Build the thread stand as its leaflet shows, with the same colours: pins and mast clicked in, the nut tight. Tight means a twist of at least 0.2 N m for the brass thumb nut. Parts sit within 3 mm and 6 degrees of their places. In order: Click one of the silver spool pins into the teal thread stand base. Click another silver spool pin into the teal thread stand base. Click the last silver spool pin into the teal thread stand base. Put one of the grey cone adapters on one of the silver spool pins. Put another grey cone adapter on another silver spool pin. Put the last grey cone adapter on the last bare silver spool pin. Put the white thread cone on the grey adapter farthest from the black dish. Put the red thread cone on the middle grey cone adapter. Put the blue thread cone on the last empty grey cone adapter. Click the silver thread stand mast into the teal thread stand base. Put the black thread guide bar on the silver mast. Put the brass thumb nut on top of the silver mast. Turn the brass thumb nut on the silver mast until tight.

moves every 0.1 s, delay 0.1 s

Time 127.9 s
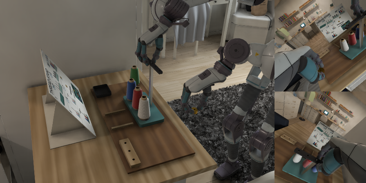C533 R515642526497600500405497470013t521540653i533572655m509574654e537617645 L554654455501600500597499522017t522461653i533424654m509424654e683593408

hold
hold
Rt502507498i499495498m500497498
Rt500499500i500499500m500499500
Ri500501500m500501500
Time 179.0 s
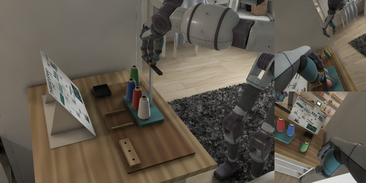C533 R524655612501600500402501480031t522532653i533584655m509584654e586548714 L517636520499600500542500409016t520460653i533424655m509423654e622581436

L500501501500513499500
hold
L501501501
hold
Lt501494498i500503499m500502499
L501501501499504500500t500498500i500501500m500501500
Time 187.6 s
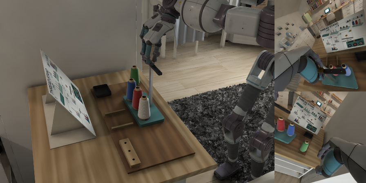C533 R524655612501600500402501480031t522532653i533584655m509584654e586548714 L517637521500600499570500571017t522460653i533423654m509424654e609575450

L500501499500536500500
L500501500501536500500
L500501500501535500500e522501477
L500500500501535500500
L500501500501536500500
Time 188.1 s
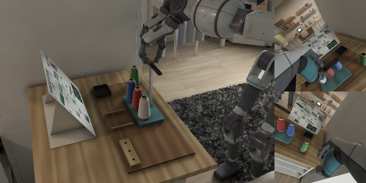C533 R524655612501600500402501480031t522532653i533584655m509584654e586548714 L517637520500600499599500515016t522460653i533423655m509424654e620574438

L500501501501536500500e515502487
L500501501501535500500
L500501501501535500500
L500501501501534500500t496489497i500507498
L500501501501534500500
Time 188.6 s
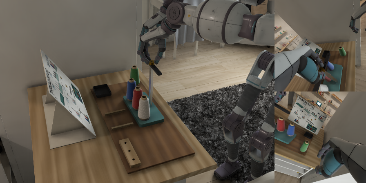C533 R524655612501600500402501480031t522532653i533584655m509584654e586548714 L517637520500600499588499453017t525460653i533422655m508425654e626574433

L500501500501534499500
L500501501501530499500
L500502502500525499500t494491497m501503499
L501501502500516499500e492507508
hold
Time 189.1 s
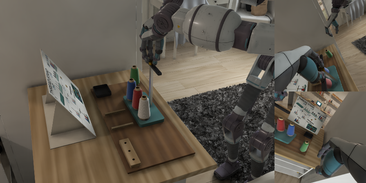C533 R524655612501600500402501480031t522532653i533584655m509584654e586548714 L517636520499600500550500413014t526459653i534423655m508427653e623583436

hold
L502502502500501499500
Lt492490497m501501500
Lt493491497
Lt497496499i499503499
Lt501500500i500499500m500499500
Lt500501500
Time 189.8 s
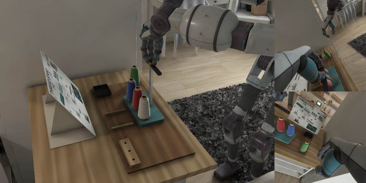C533 R524655612501600500402501480031t522532653i533584655m509584654e586548714 L517636520499600500545500411015t526460653i534422655m508427654e622583437

Li500499500m500498500
Lt499501500i500499500m500498500
Lt499502500i500498500m500496501
Lt498506500i500495500m500491501
Lt496507500m501488502
Lt497504500m501490501
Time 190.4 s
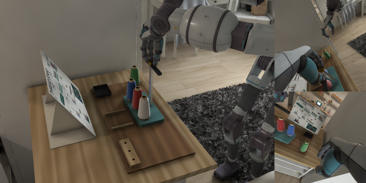C533 R524655612501600500402501480031t522532653i533584655m509584654e586548714 L517637520500600500545500411026t525465653i534418655m508420654e622584437

Lt498501500m501497500
L500497501500494500500t499500500m500501500
L501493502500486500500
L502493502500477500500t499500500m500502500
L501497501500470500500e510476490
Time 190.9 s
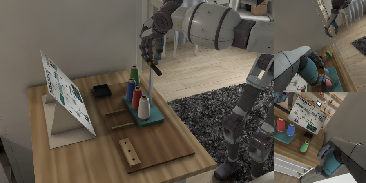C533 R524655612501600500402501480031t522532653i533584655m509584654e586548714 L517635521500600500557500418032t522468653i534416655m509415654e623582436

L501499501501467500500e508482492
L500499501501467501500
L500502500500466501500
L500499500499464501500
L500500501500463500500
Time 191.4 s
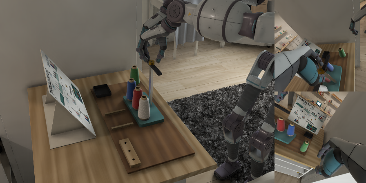C533 R524655612501600500402501480031t522532653i533584655m509584654e586548714 L518635521500600500594500465031t521468653i534416655m509416654e626573433

L500500500500462500500
L500500500499462500500e482497516
L500500501499463500500
L499501500499463500500e476497524
L499500500499462500500
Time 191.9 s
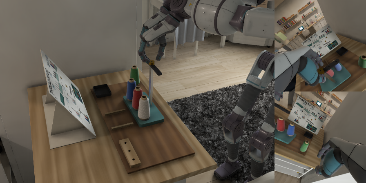C533 R524655612501600500402501480031t522532653i533584655m509584654e586548714 L518635521500600502595499532031t521468653i534416655m509416654e619572439

L499500500498462500500
L500501501498462499500e473502533
L500501501496467501500
L501500502491479505500
L502503503488490506500
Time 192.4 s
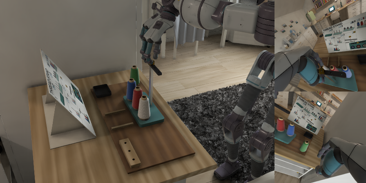C533 R524655612501600500402501480031t522532653i533584655m509584654e586548714 L517635521497600498557503582031t521468653i534416655m509416654e607573453

L502507502491497504500
L501510500t500498500i499503500m500502500e496500506
L500508499i499501500m500501500
L500503499t501491498i499505499m500504499
Lt500499500i500502500m500502500
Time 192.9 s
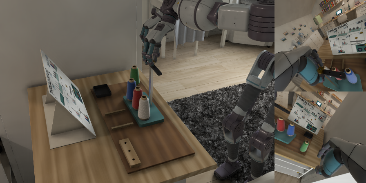C533 R524655612501600500402501480031t522532653i533584655m509584654e586548714 L518638521492599488553514584028t522466653i533418655m509418654e603573458

Lt499498500i500504500m500504500
Lt499499501i500499500m500504501
L500501501500502500500
L501501501500509500500t500497500m500505500
L501502500500515500500t500496500m500500499
L501502500501518500500t500496500m500499500
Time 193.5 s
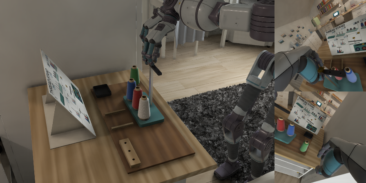C533 R524655612501600500402501480031t522532653i533584655m509584654e586548714 L518638521492599488559515579020t521461653i533419654m509423655e604572457

L501501500501518500500t501493498i500504499m500504499e514494481
L500501500501518500500t501485495i499509498m500509497
L500501500501519500500t502477491i499513496m500513495
L500500500501519500500m500511496
L500500500501518500500t500479492e516496482
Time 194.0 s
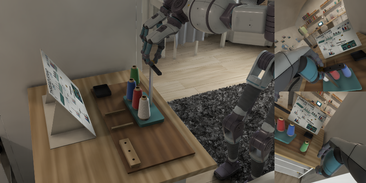C533 R524655612501600500402501480031t522532653i533584655m509584654e586548714 L518638521489599491582514556014t524458652i534420654m509426653e611570447

L500500500501518501500t498479492
L500500501501519501500t496479492m500508497
L500500501501519500500
L500499501501519500500e515497486
L499499501500519500500t492479493m500506498
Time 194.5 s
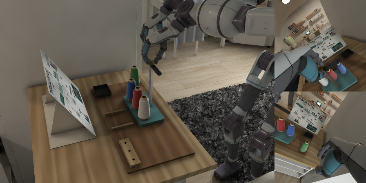C533 R524655612501600500402501480031t522532653i533584655m509584654e586548714 L518638520487599496595514527013t529457652i534420654m508428652e619569439

L500499502500519501500
L500499502501519501500t489479492m500504498
L500499502501516500500
L500499502501510500500e506496495
Lt487480492i498514496
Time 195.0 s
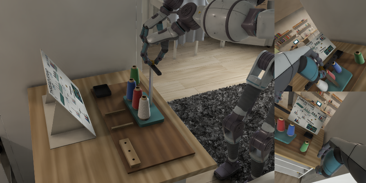C533 R524655611501600500402501480031t522532653i533584655m509584654e586548714 L518638519486599500599514499013t529457652i534419654m508428653e626567433

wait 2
Lt494488496i499508498m501503499
Lt499498500i500501500m500501500
Lt500501500i500499500m500499500
hold
Lt499501500i500499500
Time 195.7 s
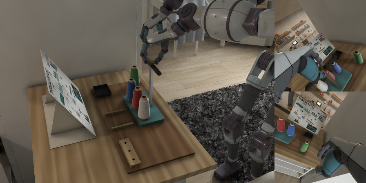C533 R524655612501600500402501480031t522532653i533584655m509584654e586548714 L518638519486599500599514497016t530458653i534417655m507428653e627567432

Lm500498500
Lt499501500i500499500m500497500
hold
L499498503500498500500t499502499i500499499m501496500
L499493503500492500500t499503500i500497500m501494501
L500491503500486500500i500498500m501495500
L500493502500483500500i500500501m500497500
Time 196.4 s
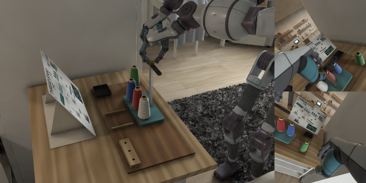C533 R524655612501600500402501480031t522532653i533584655m509584654e586548714 L518636520486599500599514504024t529462653i534414654m508422653e626567433

L500497501500482500500t497504500i500501500m500497501e485497514
L499499501499481500500t495504500i500502500m501497501
L499500501499481500500t494504500i500502500m501497501
L499500501499481500500
L499500501499481500500e482500519
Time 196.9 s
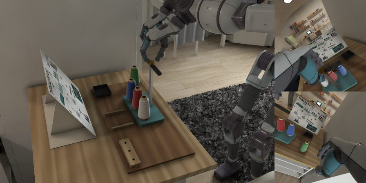C533 R524655612501600500402501480031t522532653i533584655m509584654e586548714 L518635520487599496592514536030t523467653i534416655m509417654e619566439

L499500501499481499500
L499500501500481499500
L499501501500481500500t499501501
L499500501499481500500e483501521
L499499501499481500500t499500500
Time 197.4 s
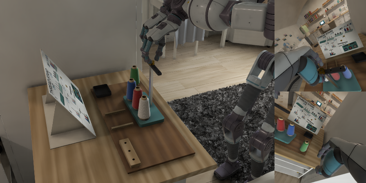C533 R524655612501600500402501480031t522532653i533584655m509584654e586548714 L518635521489599492575513564031t522468653i534416655m509417654e611568448

L499499501499481500500
L499501501499482499500
L499502500499485499500e488503517
L500507500
L500509500499497500500t500498500i500503500m500502500
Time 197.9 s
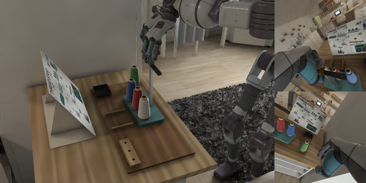C533 R524655612501600500402501480031t522532653i533584655m509584654e586548714 L518635521493599489553513584031t521468653i534416655m509417654e604570457

L500507499i500502500m501500500
L500503499t501490498i499505499m500503499
L500501500t500499500i500502500m500501500
Lt500496499i500503499m500502500
Lt501490497i499506498m500505498
Lt502480494i498510497m499509497
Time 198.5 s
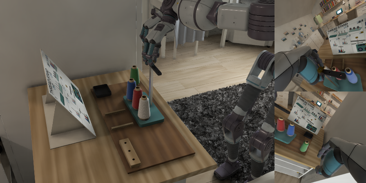C533 R524655612501600500402501480031t522532653i533584655m509584654e586548714 L518638521493599488552514584022t522462652i534420654m509419654e603572459

L500500500500501500500t502480494i498511497m499509497
L500500500500506500500i499511497m499509497
L501500500500513500500t502481494i499512497m500509497
L501500499500517500500m500509497
L501500499501518501500t500480493e514492481
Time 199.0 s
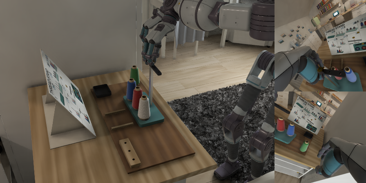C533 R524655612501600500402501480031t522532653i533584655m509584654e586548714 L518638521492599488560514579016t523459652i534422654m508422653e604571456

L501500499501518500500
L500500500500518500500
L500500500500518500500t496480493i498514495
L501500499501519500500
L500500499501519500500e517496481
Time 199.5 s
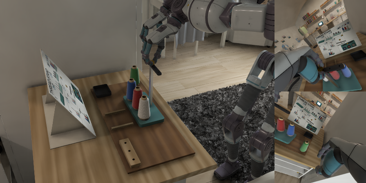C533 R524655612501600500402501480031t522532653i533584655m509584654e586548714 L518638521489599491582514556015t526458652i534422654m508423653e611568447

L500499499500518501500
L500499500500518501500
L500499500501518500500t494481493m501504499
L500499500501513500500
hold
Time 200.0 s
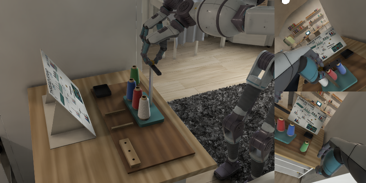C533 R524655612501600500402501480031t522532653i533584655m509584654e586548714 L518638520487599496595514527013t526458652i534422654m508426652e620567438

Lt492482493
hold
hold
L500499502500507500500e504496497
L500499502500514500500
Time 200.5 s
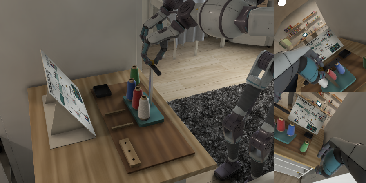C533 R524655612501600500402501480031t522532653i533584655m509584654e586548714 L518638520487599497596514523013t526458652i534421654m508426652e621568437

L500499502500518500500t491482493i498515495m501502499
L500500502500518501500
L500499502500513501500e508496493
Lt489482493
L499499503500503500500
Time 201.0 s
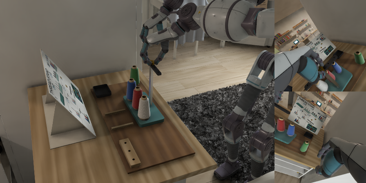C533 R524655611501600500402501480031t522532653i533584655m509584654e586548714 L518638520486599500599514499013t527457652i535420654m508427652e626566433

hold
hold
Lt490485494i498513496m501500500
Lt495494498i499506499
Lt500501500i500499500m500499500
hold
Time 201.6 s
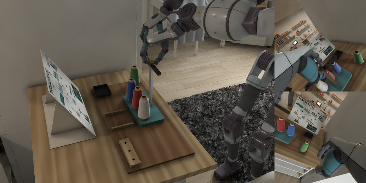C533 R524655612501600500402501480031t522532653i533584655m509584654e586548714 L518638520486599500599514498014t527458652i535420655m508427652e626566432

Lm500498500
Lt499500500i500500499
Lt498500500
Lm501498501
Lm501497501
Lt498500500i500499501m501496501
L500496504501495500500t498503500i500497501m500494501
L500492504501489500500t498503499m500494500
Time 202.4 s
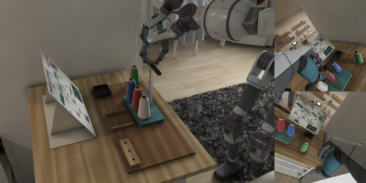C533 R524655612501600500402501480031t522532653i533584655m509584654e586548714 L518638520486599500599514497018t527460652i535418654m508426652e626566432

L500492503500484499500i500499500m500496500
L500495501499482499500t500501500e486496513
L499498501499481500500t498503501i499501500m501498501e484497515
L499499500499481500500t497503502
L499501501500481500500t497503501i499500500m501498501
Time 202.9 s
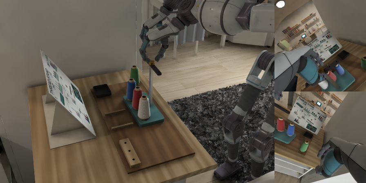C533 R524655612501600500402501480031t522532653i533584655m509584654e586548714 L518635521486599497596514523026t525464652i535416655m508419653e621565437

L499500501500481500500e483500518
L500500501499481500500t499501500
L499500501499481500500m500499501
L499501501499481499500
L499501501499480499500e482501521
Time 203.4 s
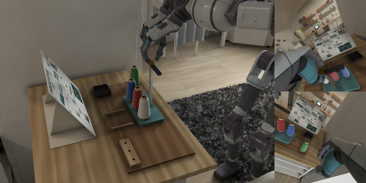C533 R524655612501600500402501480031t522532653i533584655m509584654e586548714 L518635521488599493583514554030t522467653i534416655m509417654e613566445

L499500500499480500500
L500500501499481500500
L500500501499482499500
L499500500499483500500e486503519
L499505500499488500500
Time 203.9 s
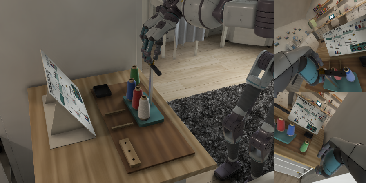C533 R524655612501600500402501480031t522532653i533584655m509584654e586548714 L518635521491599490561514578031t522467653i534416655m509416655e605569455

L500510500i500502500m500502500
L500509500i500501500m500501500
L500505499t500492499i500504499m500504499
Lt500498500i500502500m500502500
Lt500497499i500503499m500502499
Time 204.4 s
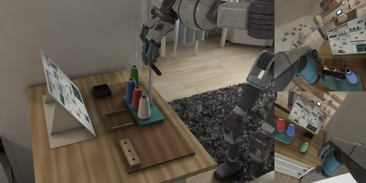C533 R524655612501600500402501480031t522532653i533584655m509584654e586548714 L517638521492599488552514584027t522466653i534418655m509418654e602571459

Lt500492498i499506499m500505498
Lt501482495i499510498m499510497
Lt502479493i499511497m499511496
Lt502481494
L501500500500506500500t502480494i498510497m500511497
